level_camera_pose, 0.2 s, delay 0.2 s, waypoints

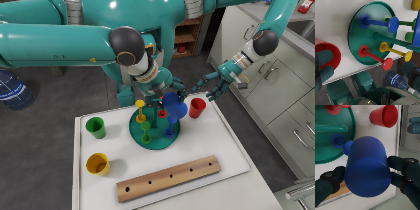R 57 377 301, 47 87 14, 84 -49 24, 49, tips 0 -34 145, 12 32 147, -12 32 146. L 193 429 385, -59 79 -17, -76 -61 -22, 88, tips 0 53 146, 12 -52 147, -12 -52 147. Base. Camera 628, 3 80 60, 100 -4 0
R514594325547587514584451524049t500500500i500500500m500500500 L548607346441579483424439478088t500500500i500500500m500500500 B500500500

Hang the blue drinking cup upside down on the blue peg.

R515598325520598506594479528034t500511498i500493498m500493499 L550616350466594490410465474090 B499500500
